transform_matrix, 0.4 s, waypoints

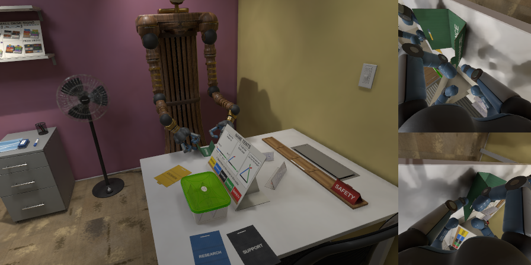R 652 -98 42, 19 60 -78, 52 61 59, 15, tips 0 0 178, 34 0 132, 0 35 132, -34 0 132. L 676 70 54, 45 -63 -63, -65 26 -71, 15, tips 0 1 179, 34 0 132, 0 -34 132, -34 0 132. Base. Camera 2014 -464 814, -87 26 -42, 31 95 -5
right matrix: -0.830 0.525 0.187 0.652 0.520 0.611 0.597 -0.098 0.199 0.593 -0.780 0.042; gripper: 0.015; thumb: 0.000 0.000 0.178; index: 0.034 0.000 0.132; middle: 0.000 0.035 0.132; ring: -0.034 0.000 0.132
left matrix: -0.615 -0.649 0.448 0.676 -0.732 0.259 -0.630 0.070 0.293 -0.715 -0.635 0.054; gripper: 0.015; thumb: 0.000 0.001 0.179; index: 0.034 0.000 0.132; middle: 0.000 -0.034 0.132; ring: -0.034 0.000 0.132
base: 0.000 0.000 0.000

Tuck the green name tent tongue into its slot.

right matrix: -0.635 0.734 0.242 0.653 0.709 0.429 0.559 -0.093 0.306 0.527 -0.793 0.044
left matrix: -0.990 -0.103 0.092 0.673 -0.137 0.714 -0.687 0.055 0.005 -0.693 -0.721 0.050; ring: -0.034 0.000 0.133
